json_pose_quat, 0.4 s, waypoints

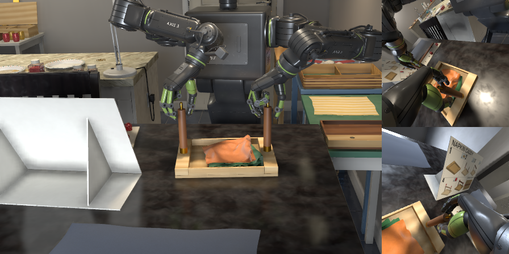R 514 -37 1060, 1 1 -100, 66 -75 0, 29, tips 15 25 124, 24 68 125, 6 69 125, -10 42 58, -22 41 53. L 463 196 1055, 0 1 -100, 30 95 1, 30, tips 14 -25 124, 24 -70 125, 6 -70 125, -10 -41 59, -22 -40 52. Base. Camera 1693 336 1482, -90 -26 -35, -27 96 -4
{"right": {"position": [0.514, -0.037, 1.060], "rotation": [0.002, -0.936, -0.352, -0.004], "gripper": 0.029, "thumb": [0.015, 0.025, 0.124], "index": [0.024, 0.068, 0.125], "middle": [0.006, 0.069, 0.125], "ring": [-0.010, 0.042, 0.058], "little": [-0.022, 0.041, 0.053]}, "left": {"position": [0.463, 0.196, 1.055], "rotation": [0.000, 0.152, 0.988, 0.007], "gripper": 0.030, "thumb": [0.014, -0.025, 0.124], "index": [0.024, -0.070, 0.125], "middle": [0.006, -0.070, 0.125], "ring": [-0.010, -0.041, 0.059], "little": [-0.022, -0.040, 0.052]}, "base": [0.000, 0.000, 0.000]}

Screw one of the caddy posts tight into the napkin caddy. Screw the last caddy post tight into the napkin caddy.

{"right": {"position": [0.511, -0.037, 1.062], "rotation": [0.003, -0.715, -0.699, -0.004], "gripper": 0.031, "thumb": [0.015, 0.023, 0.124], "index": [0.024, 0.069, 0.125], "middle": [0.006, 0.070, 0.125], "ring": [-0.010, 0.039, 0.064], "little": [-0.021, 0.039, 0.059]}, "left": {"position": [0.460, 0.196, 1.057], "rotation": [0.004, -0.262, 0.965, 0.000], "gripper": 0.032, "thumb": [0.015, -0.023, 0.124], "index": [0.024, -0.069, 0.125], "ring": [-0.010, -0.040, 0.065], "little": [-0.021, -0.039, 0.059]}, "base": [0.001, 0.000, 0.000]}
